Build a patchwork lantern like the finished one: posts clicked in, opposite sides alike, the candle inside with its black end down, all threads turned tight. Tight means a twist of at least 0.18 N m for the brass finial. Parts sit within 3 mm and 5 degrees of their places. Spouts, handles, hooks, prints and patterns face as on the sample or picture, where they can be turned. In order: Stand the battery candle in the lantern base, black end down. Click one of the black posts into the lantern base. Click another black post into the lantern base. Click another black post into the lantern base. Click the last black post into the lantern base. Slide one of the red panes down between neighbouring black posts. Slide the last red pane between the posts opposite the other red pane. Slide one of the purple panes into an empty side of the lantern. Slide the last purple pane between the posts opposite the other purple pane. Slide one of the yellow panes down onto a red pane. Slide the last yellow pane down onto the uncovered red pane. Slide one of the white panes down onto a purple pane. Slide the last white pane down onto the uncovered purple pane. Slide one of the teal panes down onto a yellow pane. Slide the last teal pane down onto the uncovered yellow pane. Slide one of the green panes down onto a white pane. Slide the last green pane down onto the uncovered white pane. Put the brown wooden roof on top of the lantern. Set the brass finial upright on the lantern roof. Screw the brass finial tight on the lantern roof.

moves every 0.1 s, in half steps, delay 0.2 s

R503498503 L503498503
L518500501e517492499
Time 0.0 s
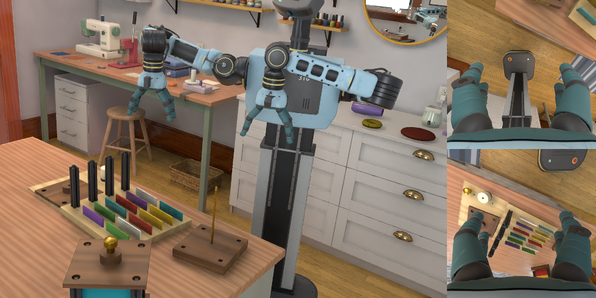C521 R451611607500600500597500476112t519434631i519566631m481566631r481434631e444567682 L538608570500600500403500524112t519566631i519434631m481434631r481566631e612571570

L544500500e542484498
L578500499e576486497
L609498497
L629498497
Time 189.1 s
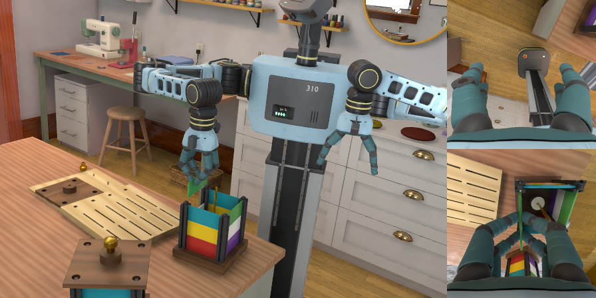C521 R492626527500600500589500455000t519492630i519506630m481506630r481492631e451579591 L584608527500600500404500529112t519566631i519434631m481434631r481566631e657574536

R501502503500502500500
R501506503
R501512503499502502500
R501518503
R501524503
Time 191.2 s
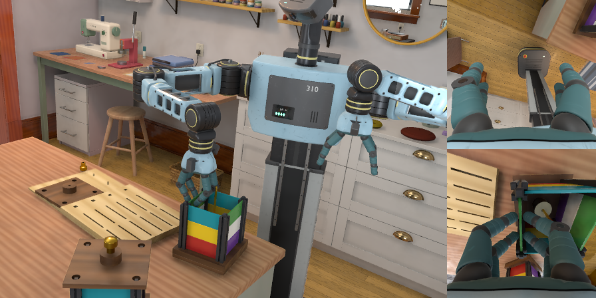C521 R492641527499600500589500454007t519487630i519511631m481511630r481487631e450585592 L584608527500600500404500529112t519566631i519434631m481434631r481566631e657574536

Rm500502501
R499500502
Rt500499500
Rm500501500
hold
R501498503
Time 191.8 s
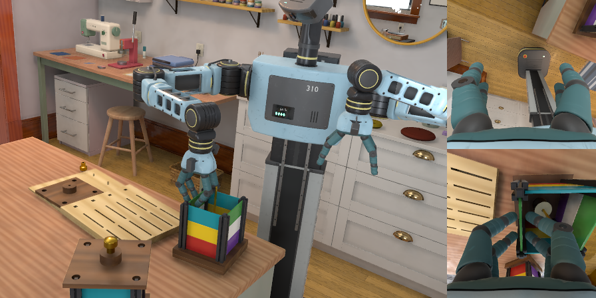C521 R492641527499600500589500454012t519485631i519514631m481514631r481486631e450585592 L584608527500600500404500529112t519566631i519434631m481434631r481566631e657574536

hold
R501486503
R501466503
R494452506500496500500
R484452512500490500500
R463466525500480500500t500488500i500513500m500512500r500487500
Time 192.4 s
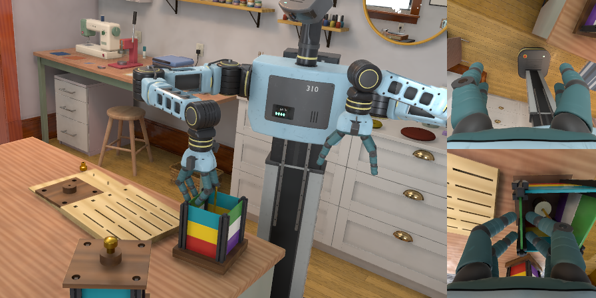C521 R492637527499600500589500454012t519485631i519514631m481515631r481486631e450583592 L584608527500600500404500529112t519566631i519434631m481434631r481566631e657574536

R436482540500470500500t500484500i500517500m500517500r500483500
R412498554500462500500t500485500m500515500
R399510562502458501500t500492500
R394516567502458501500i500504500
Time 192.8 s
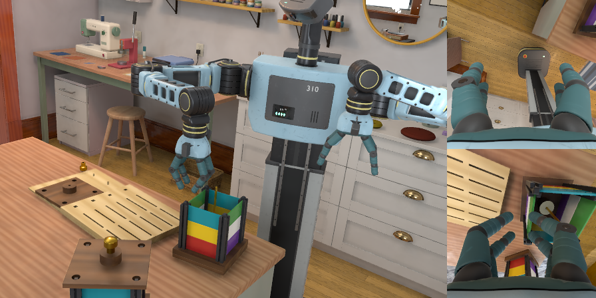C521 R484632532500600499594500467035t519474631i519525631m481525631r481475631e445582601 L585608527500600500404500529112t519566631i519434631m481434631r481566631e657574536

R392520566502460501500
R394524567502460501500
R394526567502462501500
R395528565500462500500
